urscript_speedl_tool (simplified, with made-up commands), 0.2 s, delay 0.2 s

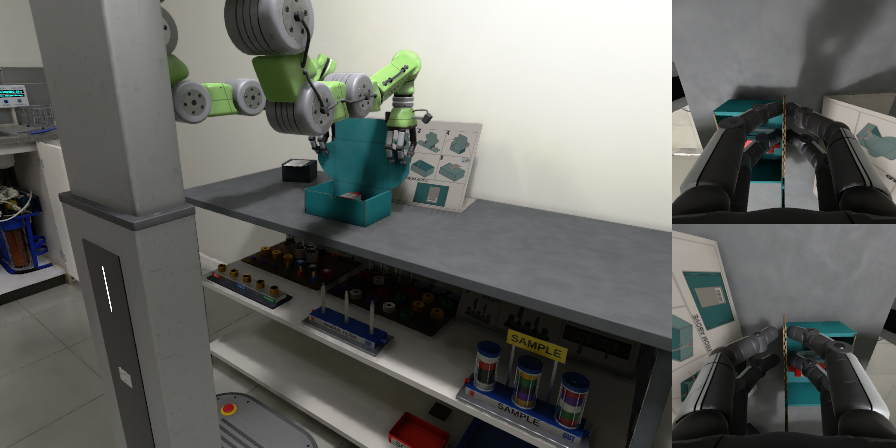R 190 241 1240, 1 100 1, -59 1 -80, 9, tips 19 -14 146, 18 11 147, -18 12 147, -18 -13 147. L -41 241 1409, 0 100 1, 59 -1 80, 0, tips 18 8 147, 18 -8 147, -18 -7 147, -18 8 147. Base. Camera 421, 0 34 94, 100 0 0

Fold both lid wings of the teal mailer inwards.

right: speedl(in_tool([0.000, 0.000, 0.000, 0.00, 0.00, 0.00]), a=5)
right: rq_move(255)
right: set_thumb([0.000, 0.015, 0.000])
right: set_index([0.000, 0.000, 0.000])
right: set_middle([0.000, 0.000, 0.004])
right: set_ring([0.000, 0.014, 0.000])
left: speedl(in_tool([0.000, 0.000, 0.000, 0.00, 0.00, 0.00]), a=5)
left: rq_move(255)
left: set_thumb([0.000, -0.009, -0.010])
left: set_index([0.000, 0.012, -0.014])
left: set_middle([0.000, 0.011, -0.013])
left: set_ring([0.000, -0.011, -0.014])
set_base([0.000, 0.000, 0.00])
